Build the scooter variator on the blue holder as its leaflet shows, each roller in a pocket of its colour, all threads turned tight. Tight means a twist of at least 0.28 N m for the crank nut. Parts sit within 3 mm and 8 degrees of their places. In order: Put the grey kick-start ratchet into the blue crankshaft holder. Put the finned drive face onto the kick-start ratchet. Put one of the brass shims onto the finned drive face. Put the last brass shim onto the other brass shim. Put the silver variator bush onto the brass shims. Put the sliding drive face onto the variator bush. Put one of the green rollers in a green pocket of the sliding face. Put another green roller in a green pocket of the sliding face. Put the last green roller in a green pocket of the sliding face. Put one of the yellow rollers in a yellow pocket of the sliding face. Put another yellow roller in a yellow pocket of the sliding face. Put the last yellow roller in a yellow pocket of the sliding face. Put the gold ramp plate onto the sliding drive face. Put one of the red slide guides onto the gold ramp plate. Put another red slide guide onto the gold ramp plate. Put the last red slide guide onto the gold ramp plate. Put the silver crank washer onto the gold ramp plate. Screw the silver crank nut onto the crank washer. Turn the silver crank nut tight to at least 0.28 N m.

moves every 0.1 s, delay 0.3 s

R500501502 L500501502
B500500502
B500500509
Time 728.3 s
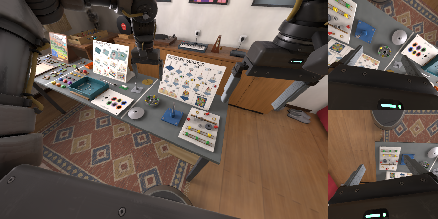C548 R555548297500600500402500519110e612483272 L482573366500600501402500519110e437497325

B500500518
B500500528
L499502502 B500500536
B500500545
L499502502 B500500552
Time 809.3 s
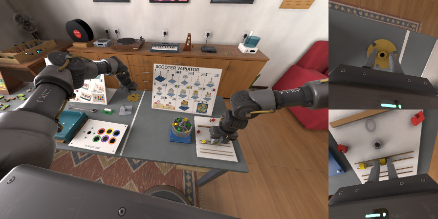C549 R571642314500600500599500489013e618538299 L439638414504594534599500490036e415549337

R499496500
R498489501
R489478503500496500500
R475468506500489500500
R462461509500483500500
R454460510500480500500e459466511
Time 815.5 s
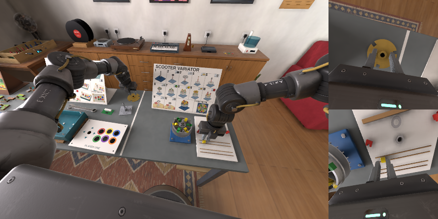C549 R557638317500600500599500488021e607536305 L439638414504594534599500490036e416549337

hold
R500501500
hold
R500501500500500500479
hold
hold
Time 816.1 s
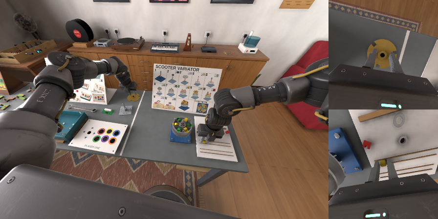C549 R557642317500600500599500488021e606539306 L439638414504594534599500490036e415549337

hold
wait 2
R500500500
R499493500
R498484502500501500500
R492469507500506500500
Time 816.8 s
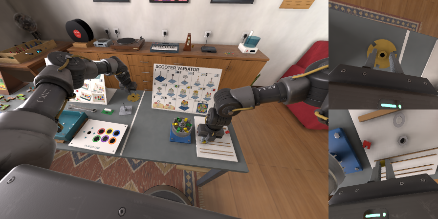C549 R557642317500600500599500488013e606539306 L439638414504594534599500490036e415549337

R484457513500511500500e486465498
R477451517500514500500e479460498
R472450522500517499500
R466458526500518500500
R461470530500518500500
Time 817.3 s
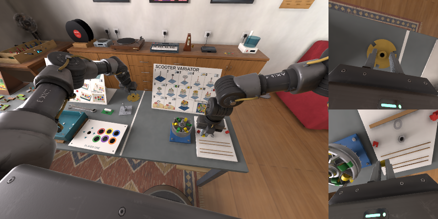C549 R551624322499600500597501475013e601525305 L439638414504594534599500490036e415549337

R460485532500517500500
R464499529500514500500
R477511518500508500500
R492517506
R501513500
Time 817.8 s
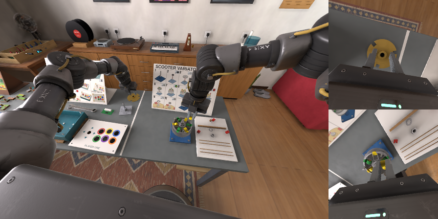C549 R532611336500600500585500447013e582519309 L439638414504594534599500490036e416549337

hold
hold
R499501500
hold
hold
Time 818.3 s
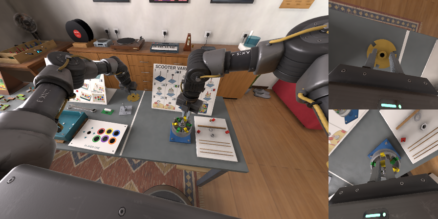C549 R530615338500600500584500445013e579523310 L439638414504594534599500490036e415549337

hold
hold
hold
R500506499500501500500 L500504499
R501512499 L501507498
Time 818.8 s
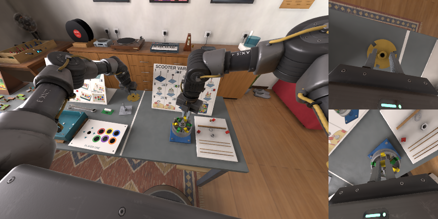C549 R530615338500600500584500445013e579523310 L439638414504594534599500490036e415549337

R502515499 L501510497
R501514500 L501511497
R500512500501501500500 L500512498
R500510500 L500511499
R501507499500500500500 L500507500
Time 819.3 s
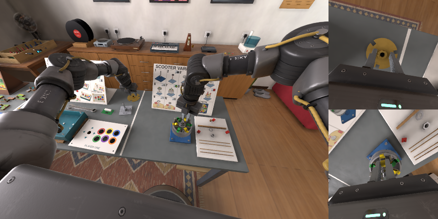C549 R530620338500600500583500444013e580527311 L439642413504594534599500490036e415551337

hold
L500501500
hold
hold
hold
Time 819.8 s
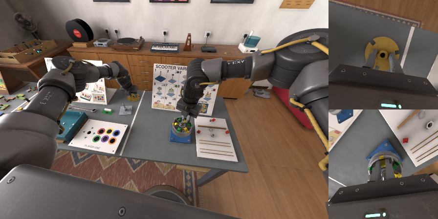C549 R530623338500600500583500444013e580528312 L439644413504594534599500490036e416553337

R500501500500500500510 L500501500500501500464
R500501500500500500504
L500501500500500500500
hold
hold
hold
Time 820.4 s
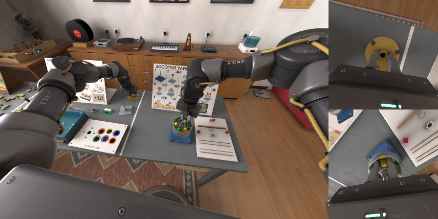C549 R530623338500600500583500444017e580528312 L439644413504594534599500489027e415553337

R500497500 L501497499
R500489500 L501489499
R502477500500499500500e502479494 L503476496
R506467499500498500500e505471490 L506461491500499500500
R520473497500492500500 L511453482500498500500
R540496494500483500500 L518453472500497500500
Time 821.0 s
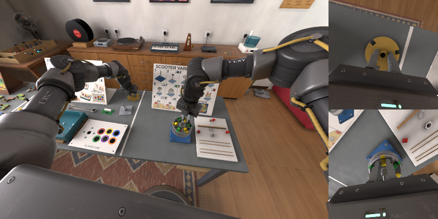C549 R530620338500600500583500444017e580525310 L440641412504594534599500489027e414549336

R555517493500477500500 L526462464499497501500
R560526494500476500500 L534475457499497501500
R559528494500475500500 L538487452499497500500
R557527494500475500500e541509485 L539492451499497500500
R555526493500475500500e538509484 L539493452499497500500
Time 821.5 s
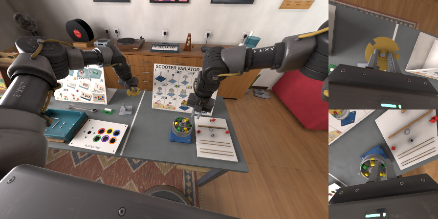C549 R548615336500600500594500467017e598521305 L449620400502594535600500493027e408534333

R556527493500475500500e540514482 L542492453499497500500
R555527493500476500500e540520481 L543493454499497500500
R553525494500478500500e538524480 L546493456e540479503
R544520495500481500500e531521482 L546493457500498500500e549473500
R530514497500487500500e519513487 L546492457500497500500e553475498
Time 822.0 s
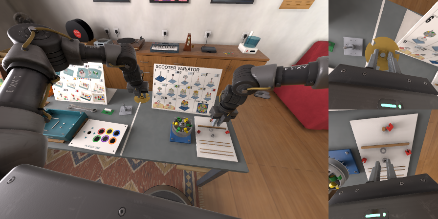C549 R578629333500600500599500512017e619529297 L470615375501594535600500499027e418528334

R516508499501493499500 L547492458499497500500e557474493
R505504500500497499500 L546492461499497500500e558476489
L547493462499497500500e559480486
R500501500500500500500 L550494463499497500500e561481481
L550495466500498500500e558485479
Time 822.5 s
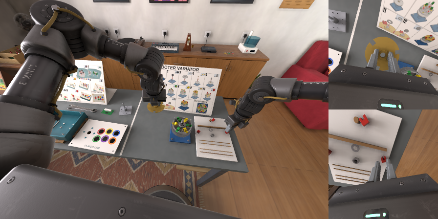C549 R594637331500600500593500536017e628535291 L496609351498594535600500504027e445516333

L548498469500498500500e553493479
L539500475
L525501484500499499500
R498500501 L513501492500499499500
L505501497
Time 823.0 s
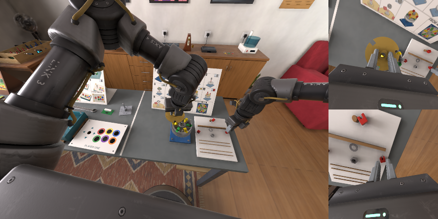C549 R595637331500600500593500536017e628536291 L519607335496594534600501508027e473511323

hold
L500501500
L500501500
hold
hold
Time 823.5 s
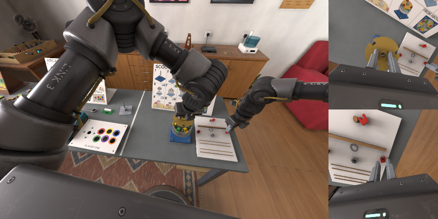C549 R594637331500600500593500536017e628535291 L525607332497594534600500509027e477511322

hold
R500501500500500500506 L500502500500502500500
L500504501500504500500
L500507501500505500500
R499501500 L499508501500505500500
L499511501
L500513501
L500515500
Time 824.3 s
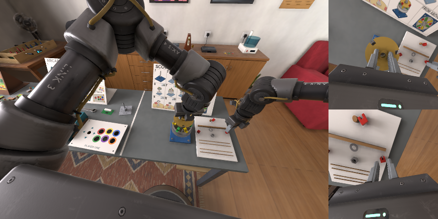C549 R595637331500600500593500536023e628535291 L525609332498594534600500504027e477512322

L500515500
L499514500
L499511500
L500507500
hold
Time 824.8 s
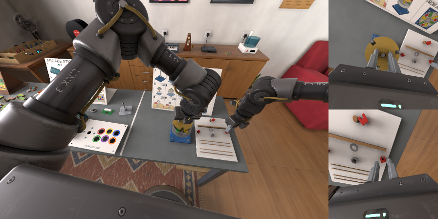C549 R594637331500600500593500536023e628535291 L525615333499594534600501502027e478517324

hold
hold
L500501500500500500510
L500501500500500500509
hold
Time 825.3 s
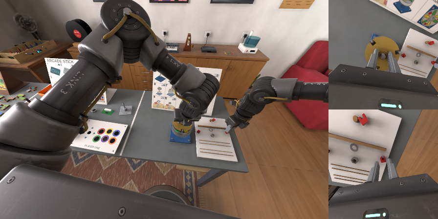C549 R595637331500600500593500536023e628535291 L525618333499594534600500502027e479519324

hold
R500503500 L499498500
R499508501 L499491500
R499512501 L495482500
R499513501 L483472501
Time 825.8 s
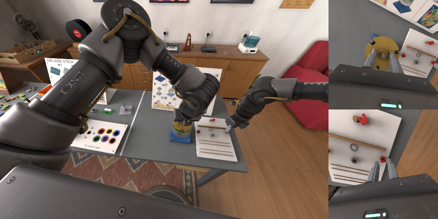C549 R594637331500600500593500536023e628536291 L525618332499594534600500502036e479518324

R500511500 L468469502e465469500
R499507500500500499500 L452476501e453473504
R499502500 L442485501e446479506
L438488502e441483505
L437488503e438485502
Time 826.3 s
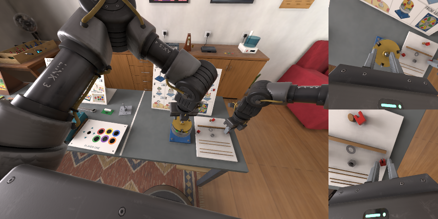C549 R594642331500600500593500536023e627539293 L516605333499594535600500502036e465507324

L437488502e435487498
L438488502e433489494
L438488502e430492490
L440489502e430495485
L442489501e431498480
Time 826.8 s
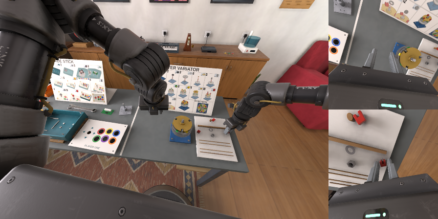C549 R594642331500600500593500536023e627539293 L484598333500594535600500502036e433500324

L451490501e443494475
L465494501e462491477
L480497501e479493485
L492499501e491496493
Le498497497
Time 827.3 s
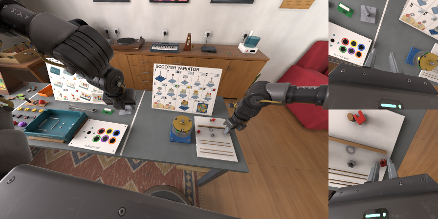C549 R595642331501600500593500536023e628539293 L455591334500594534600500502036e403498314

hold
hold
R499501500500500500477
R500501500
hold
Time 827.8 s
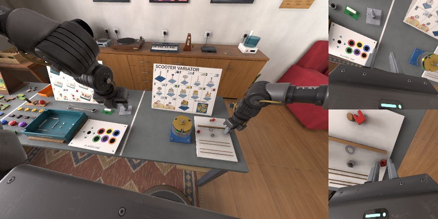C549 R594642331500600500593500536023e627539293 L452591334499594534600500502036e400497312

hold
R499498500
R497491500
R490483501500505500500
R475476502500519500500
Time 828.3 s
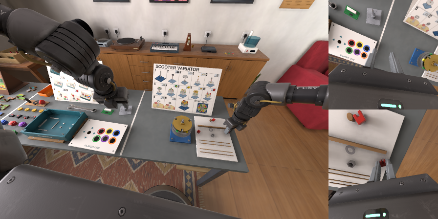C549 R595642331500600500593500536015e627539293 L453591334499594534600500502036e400497313

R459472503500532500500
R448471504500539500500
R443473504499542500500e467486520
R443475504499543500500e464486520
R443475504500543500500e460485519
